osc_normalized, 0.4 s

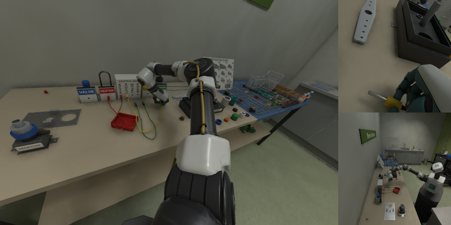R 350 -669 18, 8 -15 -99, -88 -48 0, 1, tips 17 35 106, 18 57 107, 6 44 63, -10 42 56, -22 42 51. Base. Head -67 34. Camera 118 -88 448, 21 -76 -61, -90 -39 17

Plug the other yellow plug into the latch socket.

[0.205, 0.124, 0.215, 0.021, -0.004, 0.402, 1.00, 0.002, 0.004, -0.007, 0.000, 0.000, 0.000, 0.000, 0.006, -0.009, 0.003, 0.011, -0.003, 0.000, 0.000, 0.000, 0.000, 0.000, 0.000, 0.000, 0.000]
